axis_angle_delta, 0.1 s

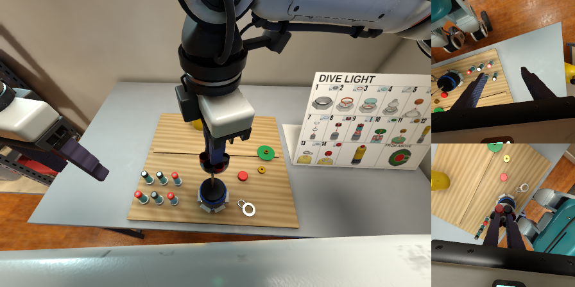R 316 -6 1042, 1 0 -100, -95 -32 -1, 15. L 300 264 1024, 0 0 -100, 24 97 0, 86. Base. Head -2 55. Camera 142 -3 1324, 57 -2 -82, -4 -100 0

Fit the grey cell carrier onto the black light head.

right position: -1.5 0.6 -0.9; rotation: 0.01 0.32 -0.95 1.6; gripper: 1.2
left position: 0.0 0.0 0.0
base: 0.0 0.0 0.0
head: 0.1 0.0
